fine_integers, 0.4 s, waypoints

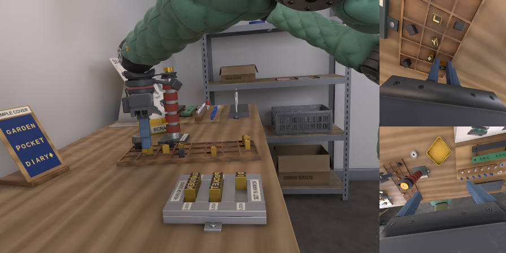R 767 -232 329, 0 0 -100, 0 -100 0, 110. L 801 118 49, 0 0 -100, -15 99 0, 17. Camera 610 861 234, 11 -97 -20, -99 -10 -7
76666,-23206,32888,31409,-6,-28,11000,80101,11827,4902,2438,-31312,38,1686

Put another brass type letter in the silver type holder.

76590,-23219,32950,31405,-9,-5,11000,75738,16691,9674,-587,-31460,-2,0
